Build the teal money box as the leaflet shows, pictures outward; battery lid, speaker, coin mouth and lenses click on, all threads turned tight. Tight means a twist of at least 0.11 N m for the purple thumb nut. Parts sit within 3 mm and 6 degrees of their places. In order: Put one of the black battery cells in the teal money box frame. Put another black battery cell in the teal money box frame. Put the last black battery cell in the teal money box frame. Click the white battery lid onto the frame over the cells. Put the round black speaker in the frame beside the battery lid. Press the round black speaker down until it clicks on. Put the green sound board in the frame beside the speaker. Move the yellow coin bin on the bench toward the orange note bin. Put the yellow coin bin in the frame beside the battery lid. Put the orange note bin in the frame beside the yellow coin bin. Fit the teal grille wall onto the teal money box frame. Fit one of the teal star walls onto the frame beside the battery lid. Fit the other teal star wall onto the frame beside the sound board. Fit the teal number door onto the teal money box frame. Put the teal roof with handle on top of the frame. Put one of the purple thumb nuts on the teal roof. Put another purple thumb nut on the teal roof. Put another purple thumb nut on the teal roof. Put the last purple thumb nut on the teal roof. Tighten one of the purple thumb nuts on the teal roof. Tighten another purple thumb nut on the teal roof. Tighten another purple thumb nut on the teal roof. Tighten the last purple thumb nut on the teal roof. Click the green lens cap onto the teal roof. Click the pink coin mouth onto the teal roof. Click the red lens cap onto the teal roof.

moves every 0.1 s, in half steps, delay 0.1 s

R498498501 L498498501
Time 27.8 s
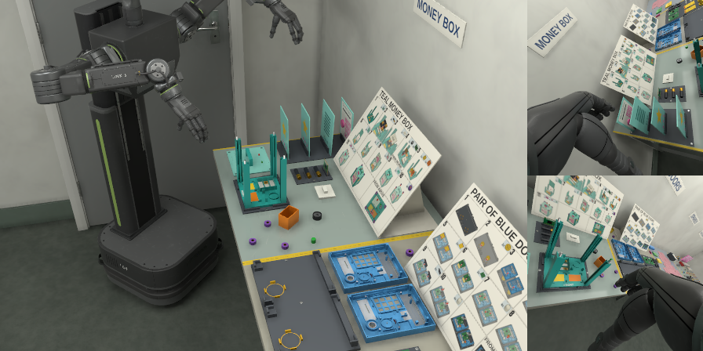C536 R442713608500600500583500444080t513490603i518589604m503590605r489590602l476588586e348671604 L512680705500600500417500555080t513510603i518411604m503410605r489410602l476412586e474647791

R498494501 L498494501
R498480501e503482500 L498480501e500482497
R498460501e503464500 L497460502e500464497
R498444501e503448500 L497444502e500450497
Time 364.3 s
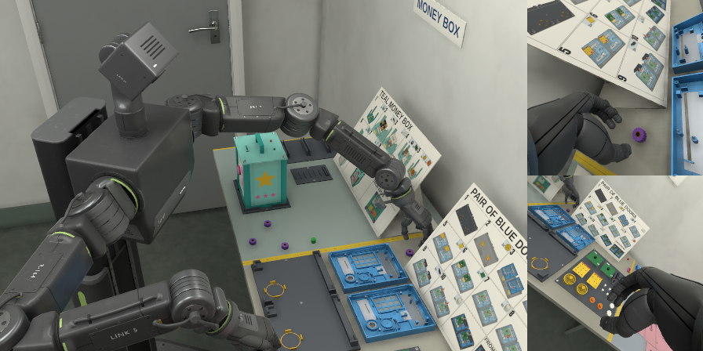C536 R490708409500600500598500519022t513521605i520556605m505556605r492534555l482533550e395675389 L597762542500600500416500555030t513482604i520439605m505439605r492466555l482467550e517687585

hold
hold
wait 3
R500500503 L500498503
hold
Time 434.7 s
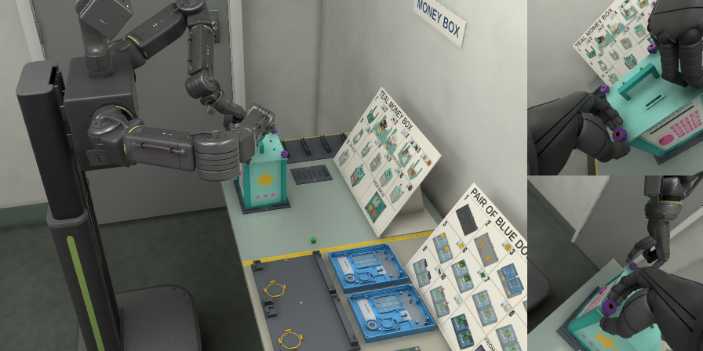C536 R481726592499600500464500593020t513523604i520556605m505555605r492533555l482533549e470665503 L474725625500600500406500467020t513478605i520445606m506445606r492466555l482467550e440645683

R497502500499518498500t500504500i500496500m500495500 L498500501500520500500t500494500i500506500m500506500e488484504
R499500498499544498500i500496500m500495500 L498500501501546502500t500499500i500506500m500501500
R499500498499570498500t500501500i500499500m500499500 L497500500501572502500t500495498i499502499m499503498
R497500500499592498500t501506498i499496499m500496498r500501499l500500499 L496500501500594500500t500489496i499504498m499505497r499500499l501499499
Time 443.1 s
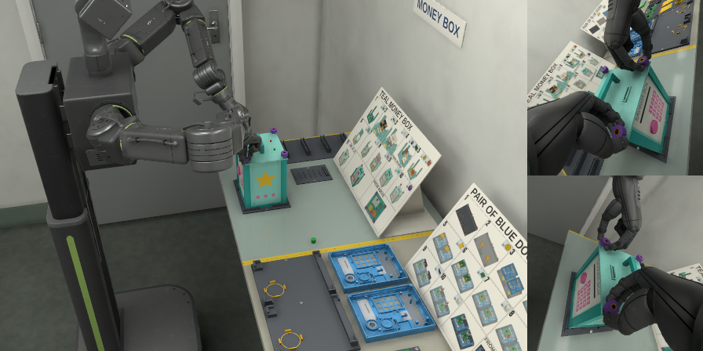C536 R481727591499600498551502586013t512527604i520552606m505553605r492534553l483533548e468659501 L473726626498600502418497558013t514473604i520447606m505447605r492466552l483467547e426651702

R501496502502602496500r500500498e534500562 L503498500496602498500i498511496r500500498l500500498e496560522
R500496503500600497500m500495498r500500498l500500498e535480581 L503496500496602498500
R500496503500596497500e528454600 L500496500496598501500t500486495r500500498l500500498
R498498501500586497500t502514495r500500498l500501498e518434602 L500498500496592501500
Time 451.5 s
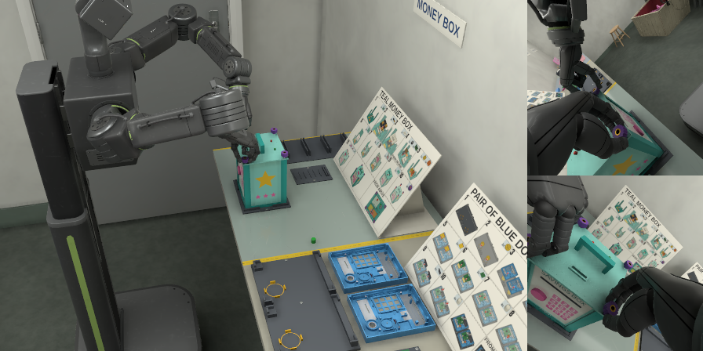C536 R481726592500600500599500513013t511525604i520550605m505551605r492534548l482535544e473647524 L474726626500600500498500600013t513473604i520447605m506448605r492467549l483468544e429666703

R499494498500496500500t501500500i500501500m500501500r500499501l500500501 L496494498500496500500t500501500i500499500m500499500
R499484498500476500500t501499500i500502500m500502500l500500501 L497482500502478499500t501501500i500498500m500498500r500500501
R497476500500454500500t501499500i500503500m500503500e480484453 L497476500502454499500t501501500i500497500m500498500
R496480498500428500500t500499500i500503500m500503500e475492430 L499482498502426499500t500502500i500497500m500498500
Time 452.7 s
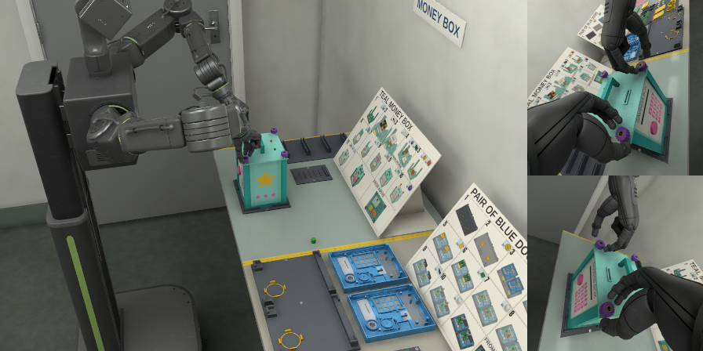C536 R481724592499600498529503596027t512519604i520559606m505559605r492533554l482534548e466651502 L473723626499600501406498535028t513481605i520440605m506440606r492467554l482468549e429657702

R499502498506394501500 L502502496500390497500l500500501e572438404
R497512500506410501500 L500512497500410497500e561432402
R496516501506436501500t500505500i500494500m500496500 L498518501502436499500t500495500i500505500m500506500r500499501e544444416
R494514502503460500500 L498514504502460499500e526460440
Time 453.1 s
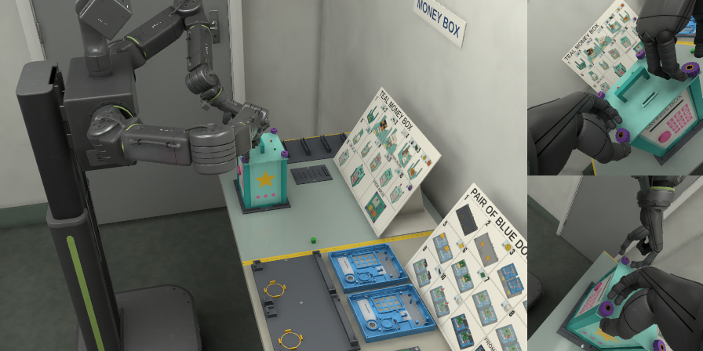C536 R481725591500600499474501597027t512519604i520559606m505559605r491534555l482533550e469663502 L474724625500600499403500478028t513481605i520440605m506440606r492467554l482468550e439648687

R494508502500482500500i499494499m500496500 L498508504t500495500i500506500m500506500e512472462
R496504501499498498500t500504500i499493499m500496500 L497504502503498500500t500495500i500506500m500506500e502476479
R498500501499520498500t500504500i500499499m500496500 L497500500501520502500t500496500i500506500m500506500e488482501
R500500500499544498500t500499500m500496500 L497500500500546500500t500501500i500506500m500501500
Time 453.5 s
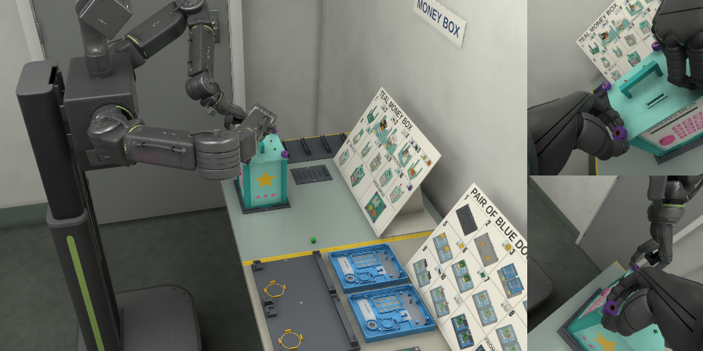C536 R481726592500600500464500593017t512524604i520553605m505554605r491534555l482533550e470664503 L474726626500600500406500467016t513476605i520447606m506447606r492466555l482468550e440643683

R499500498500570500500m500495500 L497500500500572500500t500495498i499503499m499504498
R497500500499588498500t501505498i499496499m500499499l500500499 L496500501500592500500t500488497i499504498m499506497r499500498l501499498
R496498501500600500500t501511497i499493499m500496498r500500498l500500498e484456494 L496498501500606500500t501482494i498505497m499508496e440536586
R494498499500606500500t502516495i498491498m500494496 L497498502500614500500t501484495i499506497m500507497r500500497e439546584
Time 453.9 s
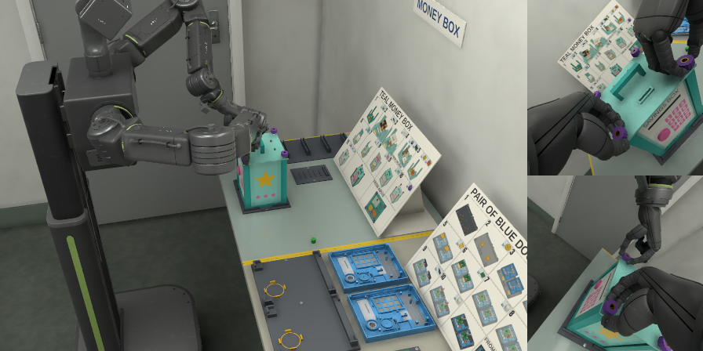C536 R481727592500600498503502600015t513525604i520554605m505552605r491534555l482533550e467656501 L474726626499600501400499507014t513475604i520448606m505449605r492466554l482467549e432645693

R496498501503608500500t502514496r500500497l501500498 L498498501497614500500t500486495i499508497l501500498e445550575
R498496501503606498500l501500498 L498498501497610500500t499487496r500500498e461534549
R500496503503602498500r500500498 L500498500496604498500r500500498l500500498e478526528
R500496503502600496500m499494498r500500498l500500498 L502498499496602498500e493550525
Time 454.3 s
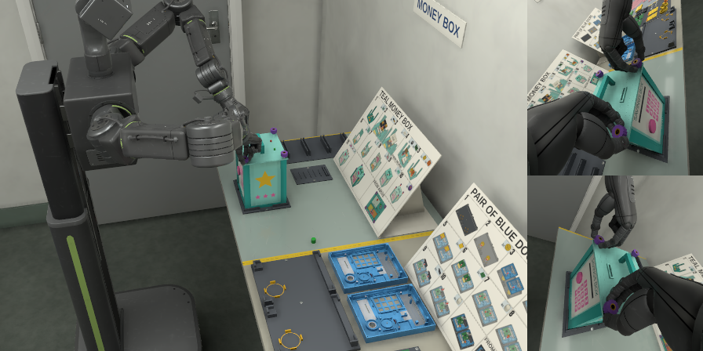C536 R481727591499600498559502581013t512527604i520553605m505552604r491534553l482533547e468657503 L473726626498600502425497566013t514473604i521448605m505448606r492466552l483467547e425651702

R500496503500600497500r500500498l500500498e534496574 L503498500496602498500m500509496r500500498l500500498
R500496503500598497500e530464591 L500496500496600498500
R500496503500592497500m500495498r500500498l500501498e520438606 L498496501496596501500i498507498m499508497r500500498l500499498
R500496500499574498500e507432597 L497496500496578501500
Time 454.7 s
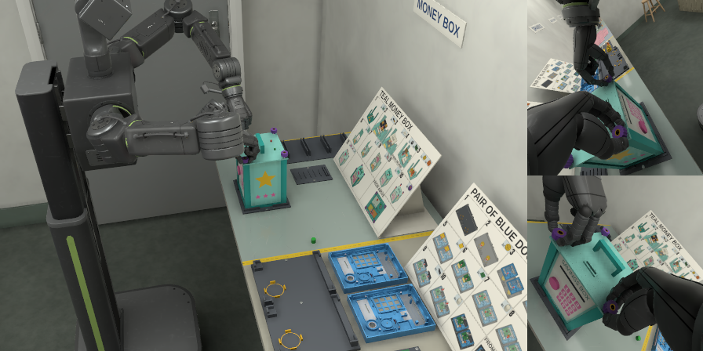C536 R481726592499600500593501537013t512526604i520552605m504551605r492533550l482533545e473653516 L474726626500600502472498596013t513474604i521448605m506448605r492466550l482467545e427662704

R500496500499550498500e500446573 L496498498497554500500
R499498498499528498500r500501498l500501498 L496498498499530498500r500499499l500499499
R499498498499514498500
hold
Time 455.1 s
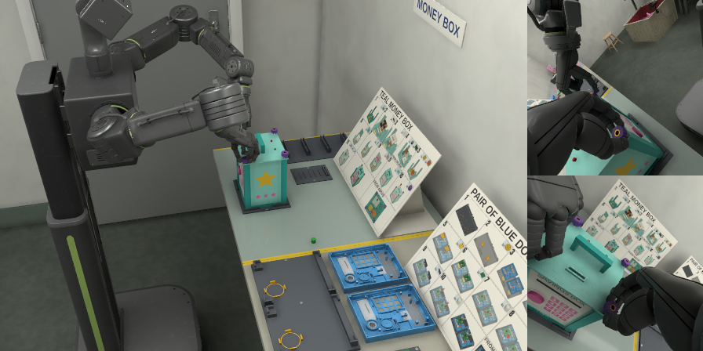C536 R481726592500600500600500509013t511526604i520552605m505551605r492534548l482535544e473646525 L474726626500600500502500600013t513474604i520448605m505449605r492466548l482465543e429665703

hold
Lr499499499
Rt504514496r500501499
hold
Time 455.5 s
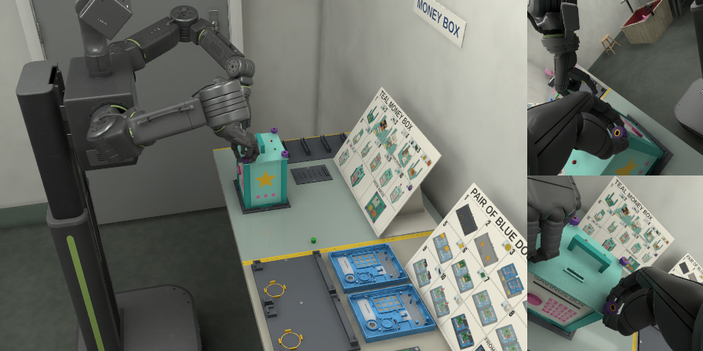C536 R481726592500600500600500508013t511526604i520552605m505551605r492534548l482535543e473646525 L474726626500600501503499600013t513474604i520448605m505449605r492465548l482465543e429665703

hold
R500498500500498500500t502507498i500496499m500498499e497490502 L497498500500498500500t499493498i500504499m500504499
R500496500500492500500t499500500i500500501m500501500r500499501e493484500 L497496500500492500500t500499500i500501500m500501500
R497486500498478501500t500499500i500501500e487480485 L497488500500480500500t500501500i500499500m500499500
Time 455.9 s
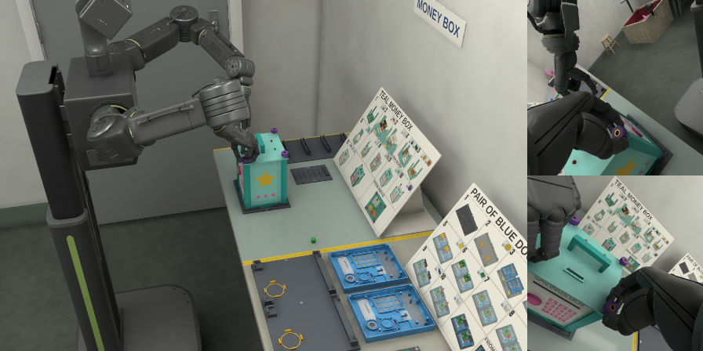C536 R481726592500600500600500508014t512525604i520552605m505551605r492535547l482535543e473645526 L474726626500600501503499600013t513474604i520448605m504448606r491465547l482465543e429665703

R497478500500462503500t500499500i500502500m500502500e481482462 L499478498500462500500t500501500i500498500m500498500
R499478498501436502500t500499499i500503499m500503500e476494434 L499478498502434499500t500502500i500498500m500498500
R499486498501414502500t500498500i500504500m500503500e474508413 L499486498502408499500t500503500i499498500m500498500e470442506
R498494497500398500500t500496500i500505500m500506500r500500503l500499503e476528402 L496494498500394500500t500505500i499495500m500494500r500500502l500501502e476444500
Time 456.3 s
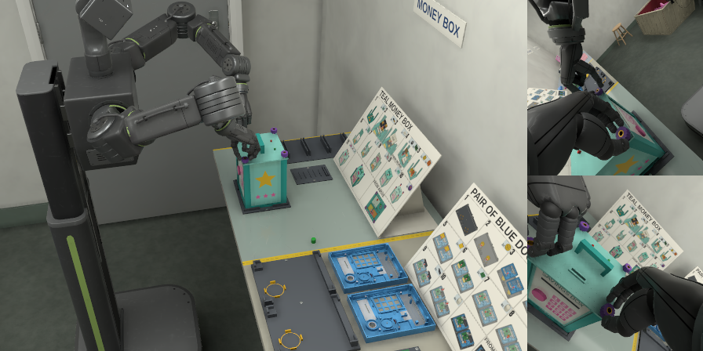C536 R481724592499600499594501533018t511523604i520554605m505554605r492534548l482535543e469643517 L474724626500600502477498597018t513476605i520446606m504446606r491465547l482465543e425659705

R498498497500392500500t501496500i500504500r500499503l500499502e477542408 L495498496497390500500i500495500m500495499r500501503l501502503e485478503
R498500497501392502500r500500506l501498505e481544421 L495496496497390500500m501496499r501502504l500502505
R499500498503394500500t501499500l500500503 L500496497498388497500r500501505l500500503
R500498500503396500500r500500503l500500503e490518468 L503494498498388497500l500500503
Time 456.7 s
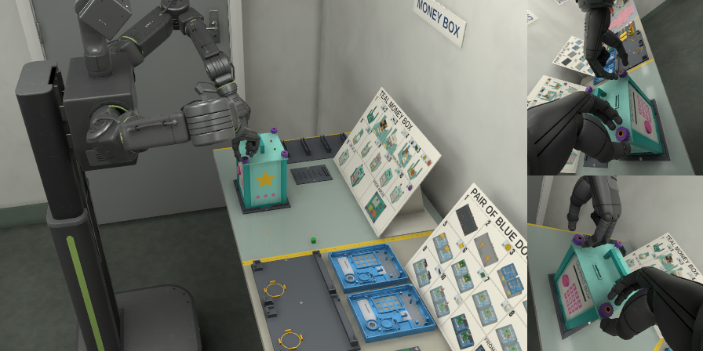C536 R480724592499600498558503581027t512519604i520559605m505559605r492534552l482533546e466649504 L473724626498600502425497566027t513480605i520441606m505441605r492466551l482467547e424656704

R501496502504396499500r500500502l500500502e503554473 L503496498499386496500r500500503
R502496503506392501500r500500502l501499502 L500496497499384496500e568476433
R501500502506392501500l501499502 L500500497500386497500r500500502l500500501e573446405
R497510500506408501500 L500510497500404497500e562434400
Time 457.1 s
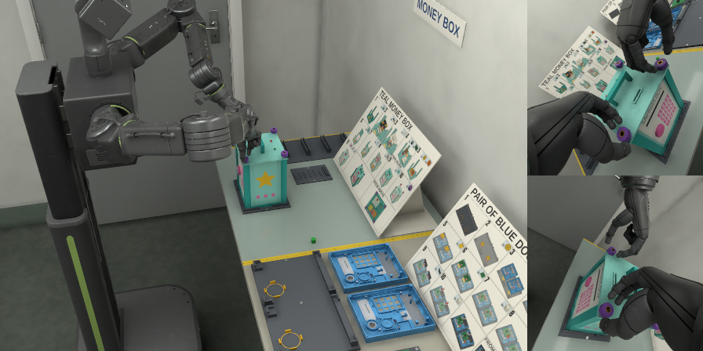C536 R481723592500600498502502600027t512519604i520559605m505559605r492534555l482533549e467658501 L473723626499600500400499506028t513481605i520440606m505440605r492466554l482467549e434653695

R496516501504430502500t500504500i500497500m501497500 L500518500503430498500t500496500i500505500m500504500l501500501e548438408
R494516502503456500500t500505500i500496500m501496500 L497516502503456498500t500495500i500506500m500505500e529456433
Ri500496500 L498508504502478499500t500495500i500506500m500505500e515470458
R496504501500496500500t500504500i500496500m500496500 L497504502500496500500t500495500i500506500m500505500e502478479
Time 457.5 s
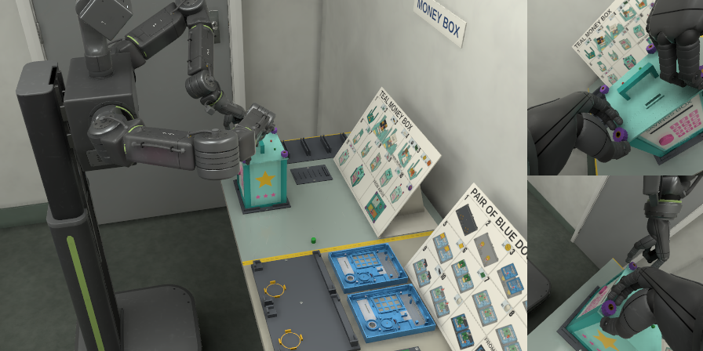C536 R481726592499600500464500593021t512523604i520556605m506556605r492534556l482533550e470665503 L474726625500600500405500468020t513477605i520445606m505444605r491466556l482467550e440644683

R498500501499514498500t500504500i500496500m500496500 L497500502500514500500t500496500i500506500m500505500e492482499
R497500500499538498500i500496500m500496500 L498500501500540500500t499500500i500506500m500505500
R499500498499564498500t500501500i499500500m499500500 L498500501500566500500t500496499i499503499m500502499
R497500500499586498500t501506498i499497499m499498499r500500499l500500499 L496500501500588500500t500490497i499505498m500503498r500500498l500500499e449520574
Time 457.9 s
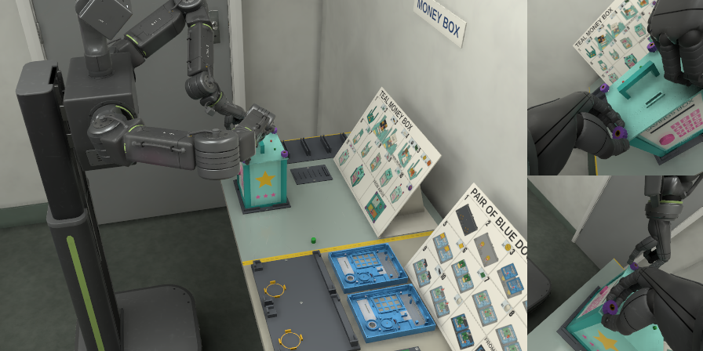C536 R481726592500600499475501597016t512525605i521554606m506554605r492534556l482533550e469662501 L474726626500600500402500478015t513477605i521449606m505448606r491466556l482467550e437642685

R497500500500598500500t502511497i499494498m499495498r500500497l500500498e483454493 L496500501500604500500t501483495i498506497m499505497l500500498e441542590
R496498501500604500500t502513495i499492497m500494497e492478496 L497498502500612500500i499508497r500500497e438552590
R497498502502608499500t501512496l501500498 L498500501498616501500t500485495i498509497m500508497l501500498e445556578
R500496503503610498500i498492498m500493498r500500498l501500498 L500498503497614500500m500508497r500500498l501500498e455550558
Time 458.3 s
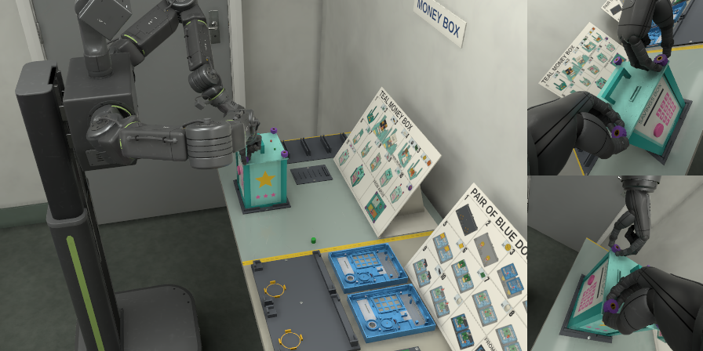C536 R481727591499600498529503596013t512528604i521554605m505553605r492534553l482533548e467657500 L473726626499600502407498536013t514473604i520449606m505447605r492466553l482467548e428649699

R500496503503610498500r500500498 L500498503497612500500r500500498e472538537
R500496503503608498500t502512496r500500498l500500498 L501498502496610498500r500500498l500500498e489550527
R500496503502606496500r500500498l500500498e535484578 L503498500496608498500
R500496503500600497500e530454599 L503498500496604498500t498487496i499510497r500500498l500500498
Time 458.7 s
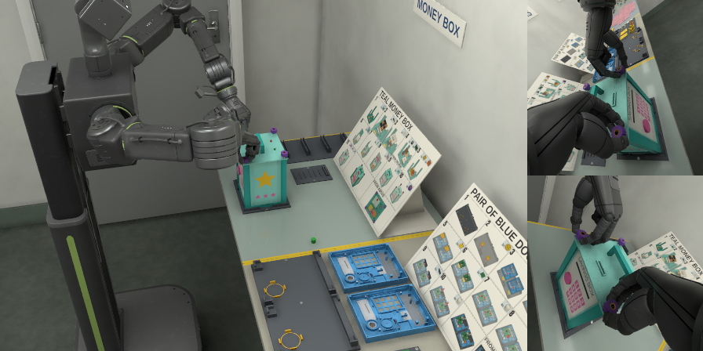C536 R481727591499600499579502561013t512527604i520554605m505552605r492534551l483533546e471658508 L473726626499600503447497584013t514473604i520448606m505447605r492466551l482467546e425657704

R501498502500592497500r500500498l500501498e518430609 L500498500494598499500
R500498500499572498500e508432595 L499498498494576499500
R500498500499550498500t502512497m500495498r500500498e500448570 L499498498496552501500t498487496i498508497m500507497r500500498l500500499
Rt501506499i500497499m500498499r500501500e497464541 Lt500494498i499503499m500503499r500500499
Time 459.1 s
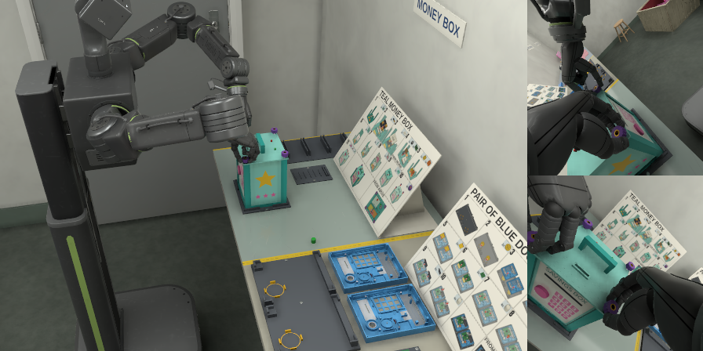C536 R481726592500600500599500516013t512527604i520553605m505552605r492534549l482534544e473648523 L473726626500600501495499600012t513474604i520450606m505448605r492467550l482467544e429665704

R499498498500508500500t501500500i500501500m500501500r500500501l500499501e494474519 L499498498500508500500t501500500i500499500m500499500r500500501l500500501
R499490498500488500500t501500500i500502500e489478495 L499490498500488500500t501501500i500498500l500500501
R499480498500470500500t501499499i500503500m500502500e484480470 L499480498500470500500t500501500i500498500m500498500r500500501
R499478498500444500500t500499499i500503500m500503500e479488442 L499478498500442500500t500502500i500498500m500498500
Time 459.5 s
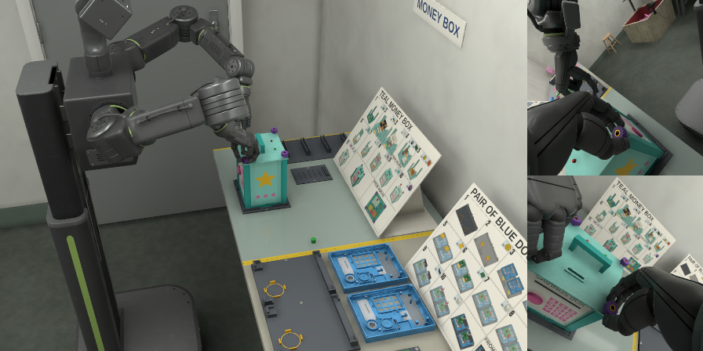C536 R481726592500600500599500513016t512524604i520554605m505553605r492534550l482533545e472644524 L474725626500600501498499600016t514476605i520447606m505446605r492467550l482467545e428664704

R499484498501418502500t500497499i500504500m500504500e473498419 L497484500502416499500t500503500i500497500m500496500
R498492497501400502500t500496500i500504500m500505500r500500502l500500502e474518406 L496492498502398499500t499505500i500492499m500495500r500500502l500500501e472430498
R498496497501394502500r500499502l500500503e477538404 L493496497500390500500i500494500l501501502e482462498
R498498497500392500500t501497501m500503500r499501504e479550414 L494496495497388500500r500499504e496506505
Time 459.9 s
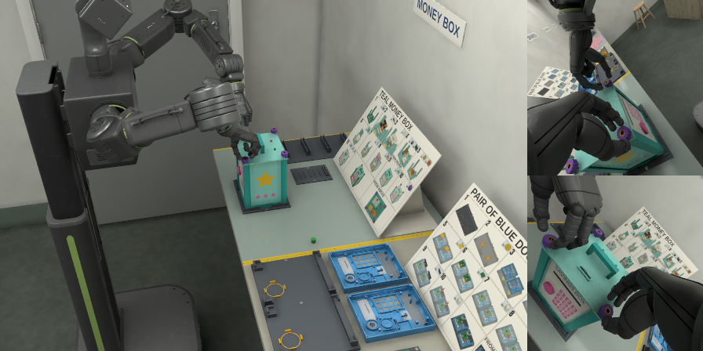C536 R481723592499600499583501555024t512521604i520558605m505558605r492533551l482533546e468645510 L474723626500600503453498588025t514479605i520442605m505442605r492467551l482467545e424655704

R499500498502392499500r499501503 L499496496496388498500t499501500l501501502
R500498500503394500500r500501503l500500501e488518465 L503496498497388495500i499501500r500499503
R502498503503396500500r500500502l500500501e501540473 L504496499499388496500r500500502l500500502e551502462
R502496503506394501500l500500501e514574478 L502496499499384496500e565482440
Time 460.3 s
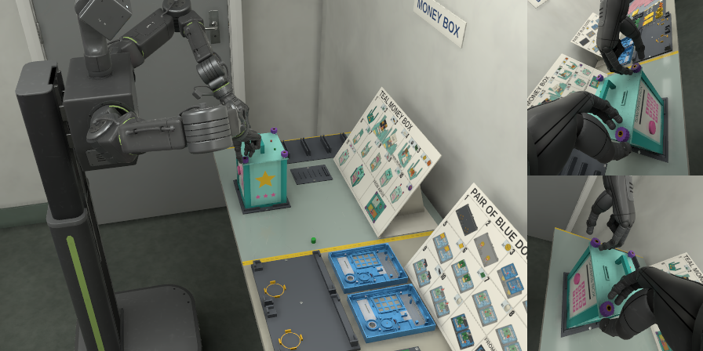C536 R481724591499600497536503593028t512519605i520559605m505560605r492534554l482533548e465650502 L473723626499600501410498543028t513481605i520440606m505440605r492466554l483468548e427657703

R501498502506390501500l501500501 L500498497500382497500e573448412
R497506500506402501500l501500501 L500506497500398497500l500500501e566434403
R496514501506422501500t500503500i500498500m500498500 L499516498503422498500t500497500i500504500m500502500e554436403
R494516502503450500500t500505500i500495500m500495500l500500501 L498516501502450499500t500494500i500506500m500505500e534452427
